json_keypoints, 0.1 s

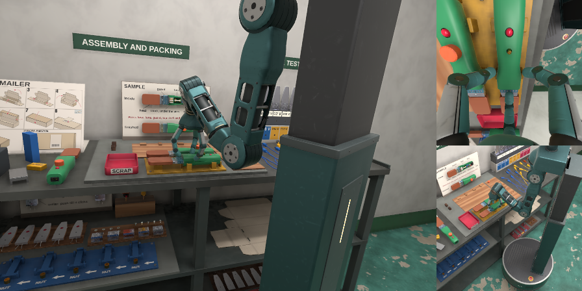R 378 -37 70, 3 8 -100, -55 83 5, 56, tips 0 -36 152, 31 18 152, -31 18 152. Base. Camera -313 537 357, 67 -70 -27, -70 -71 8
{"arm": {"points": [374.5, -45.7, 189.9, 398.6, -68.2, 68.4, 356.9, -5.0, 72.1], "thumb": [0.0, -36.4, 152.2], "index": [31.2, 18.0, 151.9], "middle": [-31.2, 18.0, 152.1]}, "base": [0.0, 0.0, 0.000]}

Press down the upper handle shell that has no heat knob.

{"arm": {"points": [368.3, -46.1, 202.7, 393.1, -69.8, 81.2, 349.9, -4.2, 85.0], "thumb": [0.0, -37.6, 151.9], "index": [31.8, 18.2, 152.1], "middle": [-32.0, 18.4, 152.3]}}
